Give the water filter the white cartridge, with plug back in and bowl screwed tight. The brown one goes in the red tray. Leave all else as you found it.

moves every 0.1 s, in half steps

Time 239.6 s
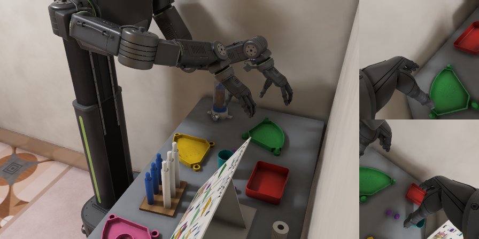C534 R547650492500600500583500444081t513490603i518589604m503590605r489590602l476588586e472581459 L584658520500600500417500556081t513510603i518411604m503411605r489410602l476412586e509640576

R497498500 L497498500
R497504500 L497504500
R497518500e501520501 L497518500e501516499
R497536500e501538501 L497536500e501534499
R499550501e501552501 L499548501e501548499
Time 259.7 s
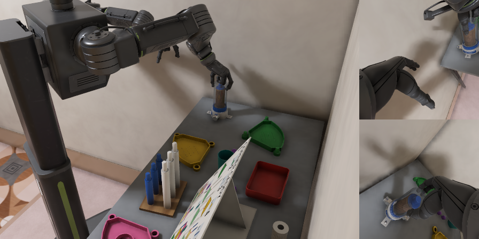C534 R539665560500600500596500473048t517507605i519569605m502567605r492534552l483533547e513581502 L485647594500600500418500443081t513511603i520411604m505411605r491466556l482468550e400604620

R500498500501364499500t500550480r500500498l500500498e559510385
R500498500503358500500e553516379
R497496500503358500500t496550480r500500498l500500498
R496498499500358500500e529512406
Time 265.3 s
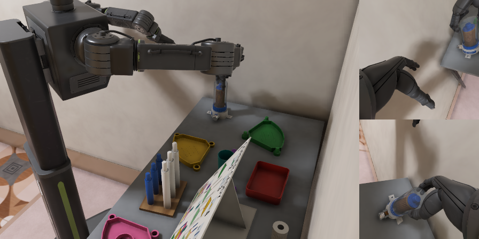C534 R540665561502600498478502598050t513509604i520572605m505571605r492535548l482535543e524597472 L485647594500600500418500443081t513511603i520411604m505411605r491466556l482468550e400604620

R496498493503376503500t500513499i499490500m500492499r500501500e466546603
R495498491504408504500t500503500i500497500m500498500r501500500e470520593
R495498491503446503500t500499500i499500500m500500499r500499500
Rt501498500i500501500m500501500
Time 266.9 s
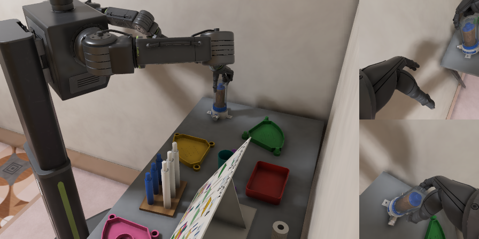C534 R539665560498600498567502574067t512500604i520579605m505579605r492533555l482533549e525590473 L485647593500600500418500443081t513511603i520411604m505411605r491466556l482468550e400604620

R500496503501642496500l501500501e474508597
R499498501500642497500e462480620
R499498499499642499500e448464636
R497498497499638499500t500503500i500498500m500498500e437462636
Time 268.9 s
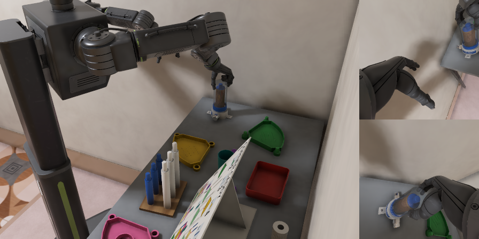C534 R539664560500600499583501556050t513508604i519572605m505570605r492533549l482533544e522581482 L485647594500600500418500443081t513511603i520411604m505411605r491466556l482468550e400604620

R496498496501366501500e514500442
R497496497503384500500e506498469
R499496499504404499500t500517497i500486499m501488498r500501499l500501499e506528475
R499496499504414499500e506574469
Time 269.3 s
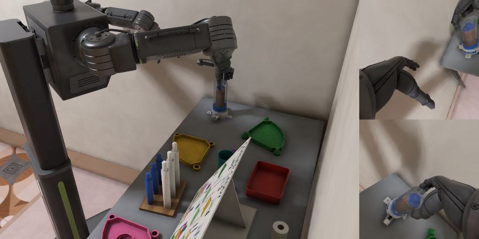C534 R539664560500600498528502596050t511510604i520573605m505572605r492534548l482535543e524582474 L485647594500600500418500443081t513511603i520411604m505411605r491466556l482468550e400604620

R499496499503408500500e501612472
R499498496501394501500
R497496494503378503500t502519498i499489500r499501500
R496498493503368503500t501518498m500489499
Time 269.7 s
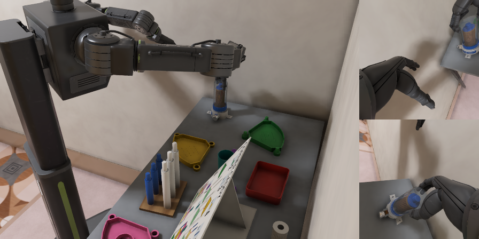C534 R540664561501600498472502596050t511510604i520573605m506572605r492535547l482535543e524598473 L485647594500600500418500443081t513511603i520411604m505411605r491466556l482468550e400604620

R494498494503386503500t500508499i500494500m500495499e466532603
R494498494503424503500t500499500i500499500m500499500r501499500
R494496494501462501500t501498500i500500499m501500500
Rt501498500i500501500m500501500
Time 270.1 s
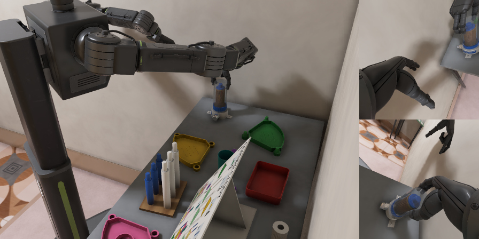C534 R539664561500600500428500570053t510508604i520574605m505573605r492535547l482535543e520602485 L485647594500600500418500443081t513511603i520411604m505411605r491466556l482468550e400604620

R497498494499522499500t501498500i500502500m500502500
R499498496499570499500t501497500i500503500m500503500
R500498497499608499500t501492500i500506500m500507500r499500503l500499501e530468404
R500498497501628499500t501493500i500504500m500507500r499499503l500498505
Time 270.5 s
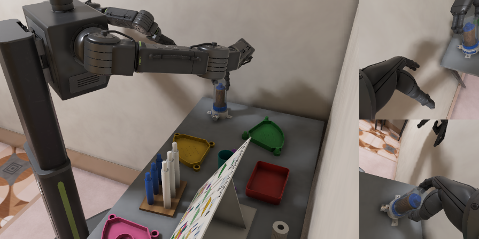C534 R540664560501600498451502587060t511504604i520577605m505577605r492534548l482535543e522600477 L485647594500600500418500443081t513511603i520411604m505411605r491466556l482468550e400604620

R496496499504624501500t501495500m500504500r499499506l500499503e519408454
R493496498507610502500t501499500i500499500m500499500l500499502
R493496498504594501500m500497500r500500503l501499503e500408517
R492498497503588503500r500500502e501472507
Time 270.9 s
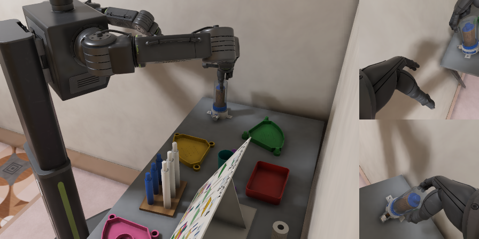C534 R540664560501600499515501599067t512500604i520579605m505580605r491533553l482533547e525585473 L485647593500600500418500443081t513511603i520411604m505411605r491466556l482468550e400604620

R494498497501602501500e500522500 Le503496500
R499496499503622500500r500500501
R506494500503636497500r500501501l500500501
R504494501504640496500e483528569
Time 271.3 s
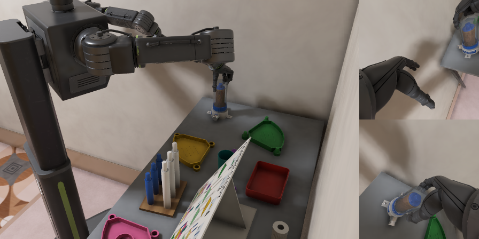C534 R539664560499600499570502571066t512500604i520578605m505579605r492533555l482532549e524589474 L485647593500600500418500443081t513511603i520411604m505411605r491466556l482468550e400604620

R500498503501642496500e473512593
R497498500500642497500e461488618
R496500499499642499500e447472635
R497498497499632499500t500504500i500495500m500496500e438466632
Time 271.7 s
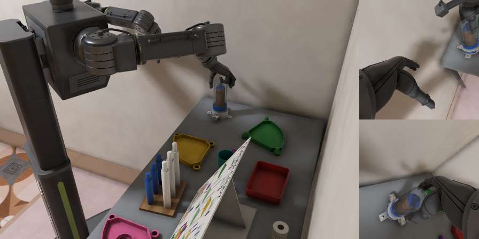C534 R539665560499600501600501498066t512500604i520578605m505579605r492534555l482532550e519588491 L485647594500600500418500443081t513511603i520411604m505411605r491466556l482468550e400603620

R499494499499598499500t500510500i500489500m500491500e446474599
R499492499499558499500t500503500i500498500m500499500
Rt501508500i499496500m500496500r500500499
Rt501514499i499494500m500495499r500500497l500501498
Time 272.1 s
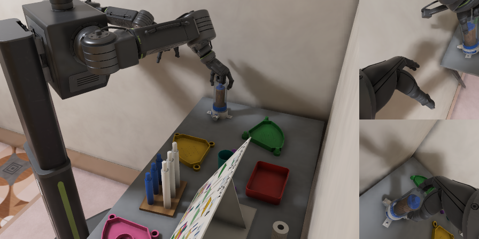C534 R539664561500600500590500456056t512505604i520573605m505574605r492534555l482532550e513585503 L485647594500600500418500443081t513511603i520411604m505411605r491466556l482468550e400603620

Rt502521498i499490500m500490499l501500498
R500498497
Rt501522497i499488499m500491499r500500498l501500498
Rr500500498
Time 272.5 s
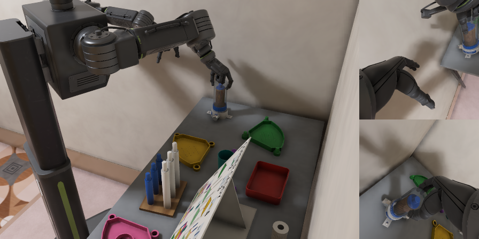C534 R539664561500600500589500455051t512507604i520571605m505570605r492534552l483533547e512585504 L485647594500600500418500443081t513511603i520411604m505411605r491466556l482468550e400603620

R500498497500472500500r500500498l500500498e507486487
R500498497500430500500t502522497r500500498l500500498
R500498497500390500500
R499498496501370501500r500500498l500501498e550486405
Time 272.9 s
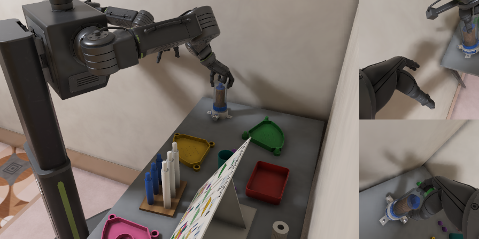C534 R539664561500600500600500494050t512507604i520570605m505570605r492534550l482533545e515581499 L485647594500600500418500443081t513511603i520411604m505411605r491466556l482468550e400603620

R499498496501362501500
R499498496501360501500e545512385
R497498497501358499500r500501499l500501499
R496498496500358500500e523512417
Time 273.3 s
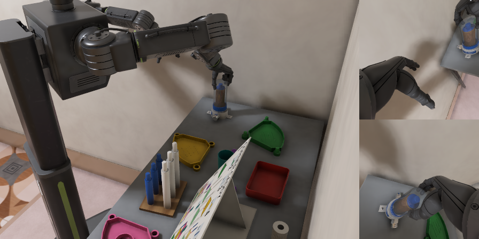C534 R539664561500600499574501567050t513508604i520571605m505570605r492534548l482534543e523581481 L485647594500600500418500443081t513511603i520411604m505411605r491466556l482468550e400603620

R496498496503370500500
R497498497503390500500t500520497i499486499r500501499e506506472
R499496499504408499500e506536475
R499498499503414500500e505582470
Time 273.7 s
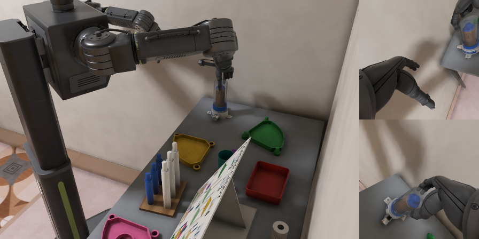C534 R539664561500600499520501598050t512509604i520572605m505572605r492535548l482535543e525582474 L485647594500600500418500443081t513511603i520411604m505411605r491466556l482468550e400603620

R497498497503404500500e499614479
R499498496501390501500
R497498494501376501500
R497498494501370501500t501516498i498488499m500491498r500501499
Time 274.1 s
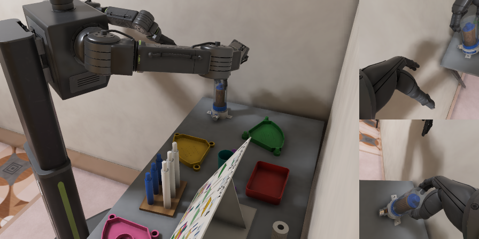C534 R540664561501600498459502591050t512509604i521573605m505572605r492535547l482535543e524598474 L485647594500600500418500443081t513511603i520411604m505411605r491466556l482468550e400603620

R494498494503394503500t500507500i499495500m500496500e467530601
R494498494503430503500t500499500i501500500m500499500r500499500e473510579
Rt500499500i501501500m500501500r500499501
R497498494501490499500t501499500i501502500m501502500
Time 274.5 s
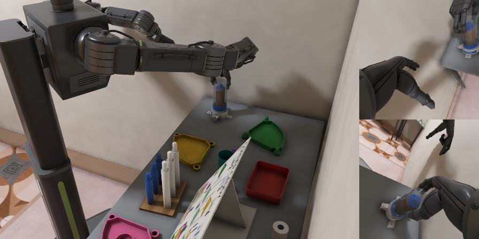C534 R539664561499600500427499569054t511507604i521574605m504574605r492535548l482535543e519602486 L485647594500600500418500443081t513511603i520411604m505411605r491466556l482468550e400603620

R499498496499532499500t501498500i500502500m501502500
R500498497499578499500t501495500i500504500m501504500
R500498497499614499500t501492500i499506500m500507500r500500503l500498502e531462406
R499498499501630499500m500506500r500499503l500499504
